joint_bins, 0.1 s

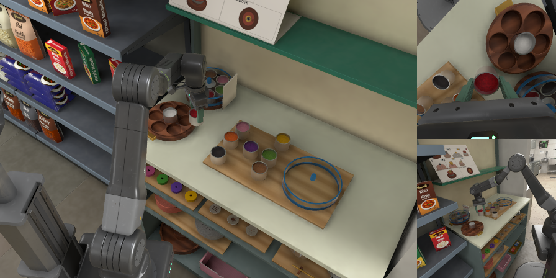R joints -85 47 64 0 69 55, 182 591 118, 0 -1 -100, -50 87 -1, 56. Torso joints 471. Base. Camera 361 -458 1200, -8 65 -75, 99 12 0

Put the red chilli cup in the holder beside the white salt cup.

124 132 121 128 131 132 115 128 128 128 128
